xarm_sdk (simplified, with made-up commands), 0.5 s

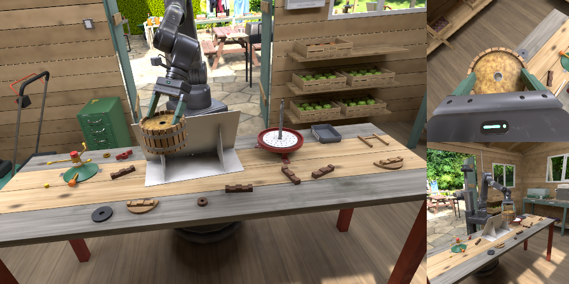R 572 -377 345, 22 -57 -79, -93 -37 1, 101. Base. Camera 1285 -595 663, -76 42 -50, 51 86 -7
arm.set_servo_cartesian([571.6, -376.6, 344.8, 179.5, -37.7, -68.0])
arm.set_gripper_position(783)
base.move(0.0, 0.0, 0.0)

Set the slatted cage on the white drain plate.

arm.set_servo_cartesian([590.6, -260.4, 382.1, 179.9, -38.3, -60.1])
arm.set_gripper_position(846)
